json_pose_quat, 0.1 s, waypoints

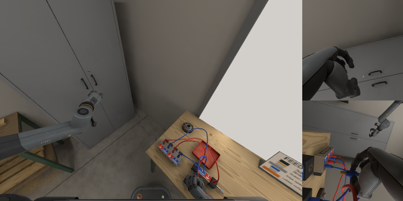R 227 -240 149, 91 -20 -37, 31 91 28, 0, tips 14 34 106, 25 56 109, 6 45 64, -14 43 57. L 597 380 400, 62 69 -39, -78 59 -19, 14, tips 18 -25 108, 26 -68 109, 6 -44 75, -13 -40 67. Base. Camera 130 1 851, 70 0 -71, 0 -100 0
{"right": {"position": [0.227, -0.240, 0.149], "rotation": [0.562, 0.212, 0.799, 0.025], "gripper": 0.000, "thumb": [0.014, 0.034, 0.106], "index": [0.025, 0.056, 0.109], "middle": [0.006, 0.045, 0.064], "ring": [-0.014, 0.043, 0.057]}, "left": {"position": [0.597, 0.380, 0.400], "rotation": [0.526, -0.416, 0.721, 0.173], "gripper": 0.014, "thumb": [0.018, -0.025, 0.108], "index": [0.026, -0.068, 0.109], "middle": [0.006, -0.044, 0.075], "ring": [-0.013, -0.040, 0.067]}, "base": [0.000, 0.000, 0.000]}

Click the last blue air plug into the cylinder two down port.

{"right": {"position": [0.226, -0.239, 0.143], "rotation": [0.558, 0.207, 0.803, 0.028], "thumb": [0.020, 0.049, 0.099], "index": [0.024, 0.040, 0.098], "ring": [-0.013, 0.043, 0.057]}, "left": {"position": [0.597, 0.379, 0.399], "ring": [-0.013, -0.041, 0.066]}, "base": [0.000, 0.000, 0.001]}
